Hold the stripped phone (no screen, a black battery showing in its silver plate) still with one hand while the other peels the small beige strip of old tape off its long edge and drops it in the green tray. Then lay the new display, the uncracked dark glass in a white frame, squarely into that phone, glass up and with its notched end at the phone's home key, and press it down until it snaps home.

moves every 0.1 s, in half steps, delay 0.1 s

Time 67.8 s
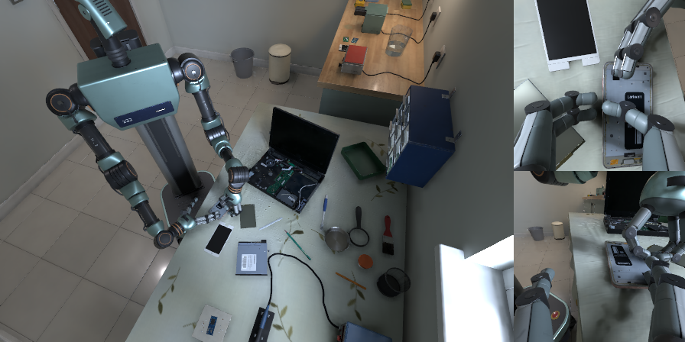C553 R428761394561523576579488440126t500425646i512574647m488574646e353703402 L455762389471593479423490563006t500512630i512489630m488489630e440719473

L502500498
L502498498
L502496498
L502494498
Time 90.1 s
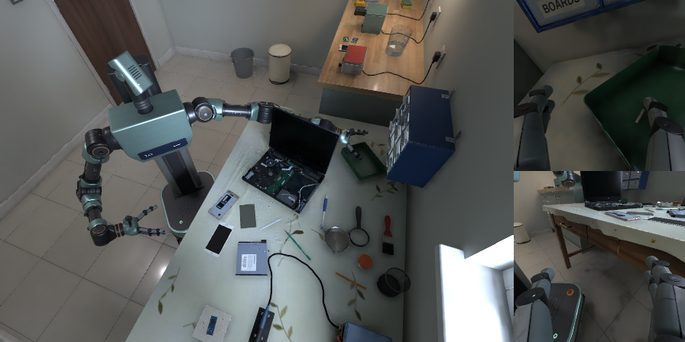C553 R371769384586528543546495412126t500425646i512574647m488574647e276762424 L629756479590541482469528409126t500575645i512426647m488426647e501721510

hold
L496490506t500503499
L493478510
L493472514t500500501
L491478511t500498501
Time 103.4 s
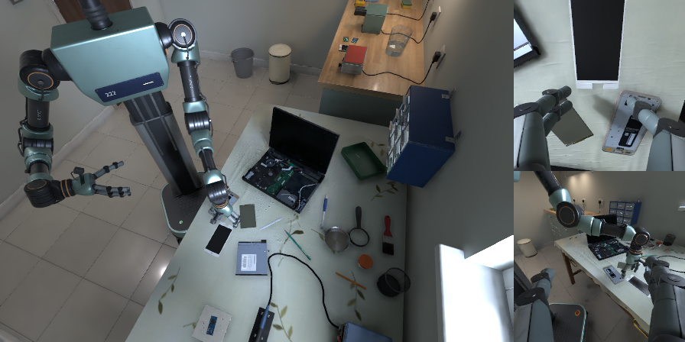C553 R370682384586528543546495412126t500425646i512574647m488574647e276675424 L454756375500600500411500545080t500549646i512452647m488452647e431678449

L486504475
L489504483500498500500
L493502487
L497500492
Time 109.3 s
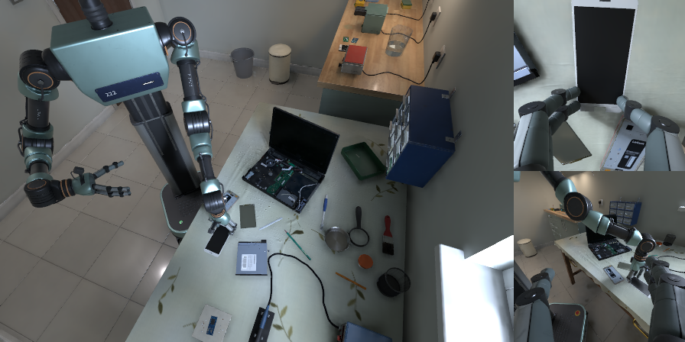C553 R370682384586528543546495412126t500425646i512574647m488574647e276675424 L452761368501600499409501542052t500534645i512465646m488465647e434670439

L500496504
L500490506
L500484504
L500480502
L500480502
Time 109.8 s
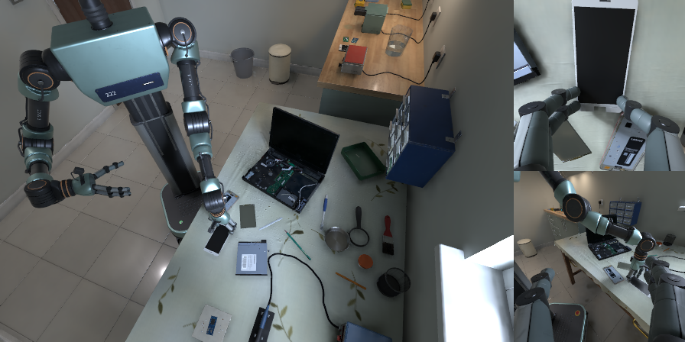C553 R371682384586528543546495412126t500425646i512574647m488574647e276675424 L452759369501600500409501542052t500534645i512465647m488465647e433671441

L502482502
L502488502
hold
hold
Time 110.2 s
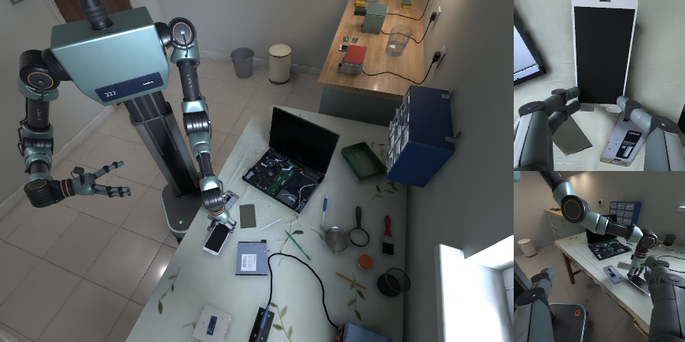C553 R370682384586528543546495412126t500425646i512574647m488574647e276675424 L452756369501600500409501542052t500534645i512465647m488465647e432672442

L507498517500502500500
L514496533500504500500
L522496552500508500500
L527494566500510500500
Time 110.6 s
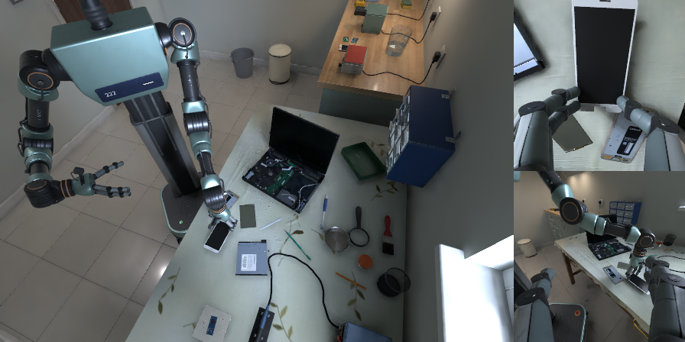C553 R370682384586528543546495412126t500425646i512574647m488574647e276675424 L453756372501600500410501543052t500534645i512465647m488465647e431675445

L528496576500512500500
L526498584500512502500
L515498587500514500500
L504500585500516500500
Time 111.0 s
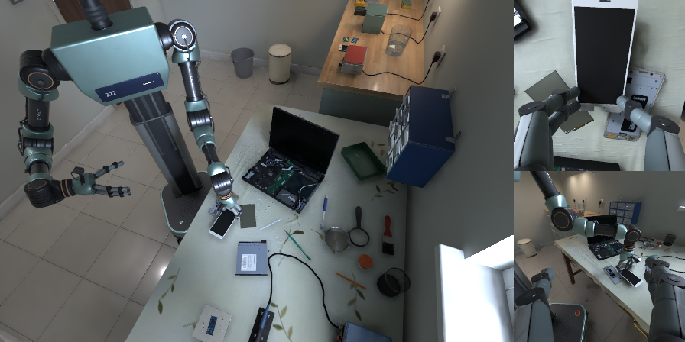C553 R370682384586528543546495412126t500425646i512574647m488574647e276675424 L459755387500600500414500551052t500534645i512465647m488465647e430683461

L495502572500512500500
L490502557500510500500
L491502541500506500500
L494504532500504500500
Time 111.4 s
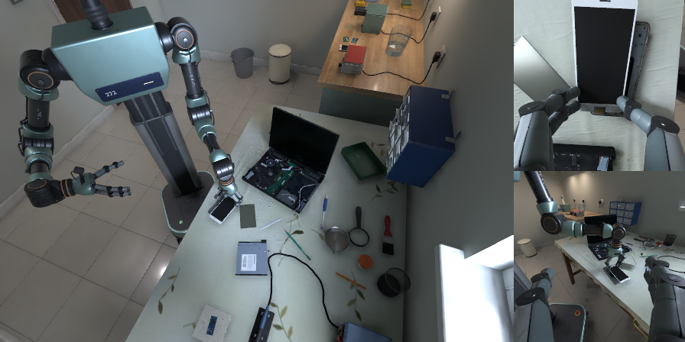C553 R370682384586528543546495412126t500425646i512574647m488574647e276675424 L458756403500600499419501559052t500534645i512465647m488465647e427688476

L494504522
L497504516
L497504512
L497502508
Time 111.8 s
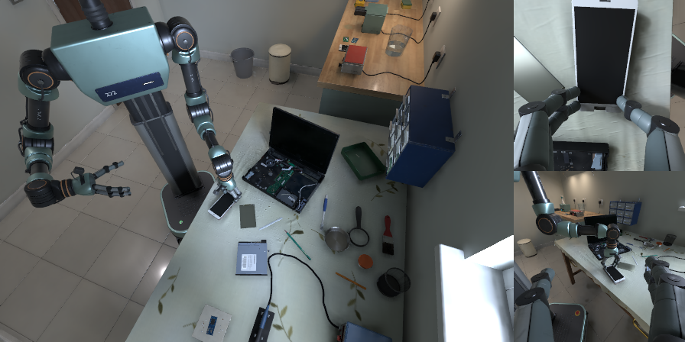C553 R371682384586528543546495412126t500425646i512574647m488574647e276675424 L457757408500600499420501560052t500534645i512465647m488465647e425689481

L498500506
hold
hold
hold
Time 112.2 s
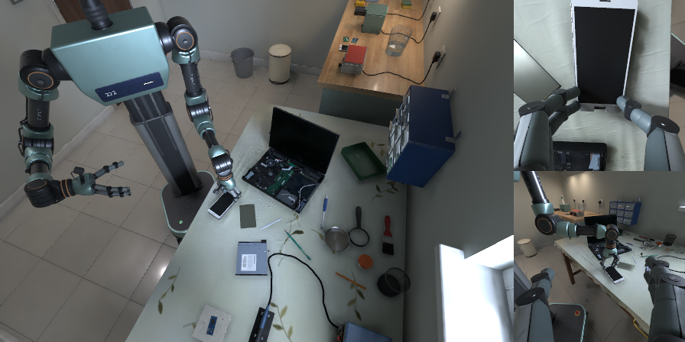C553 R371682384586528543546495412126t500425646i512574647m488574647e276675424 L456757409500600499420501560052t500534645i512465647m488465647e424689482

L500500500
L500502500
L502504502500502500500
L502504502
hold
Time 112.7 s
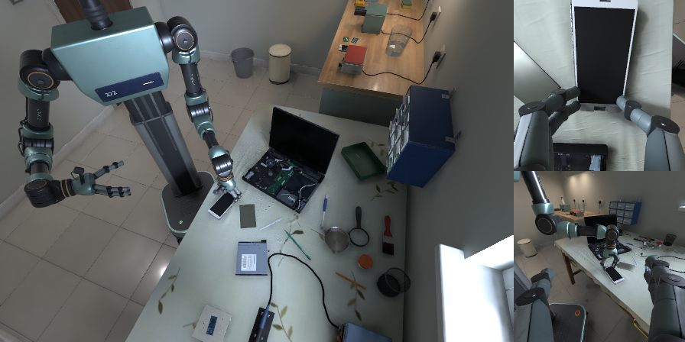C553 R370682384586528543546495412126t500425646i512574647m488574647e276675424 L457758409500600499421501561052t500534645i512465647m488465647e425689482

hold
hold
L498498502
L498498504500502500500
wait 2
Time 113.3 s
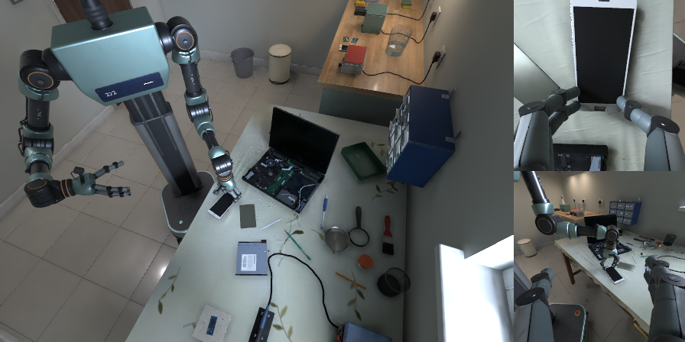C553 R371682384586528543546495412126t500425646i512574647m488574647e276675424 L456758409500600499421501562052t500534645i512465647m488465647e424689482

hold
L500500502
hold
L500500502
hold
L500500502
hold
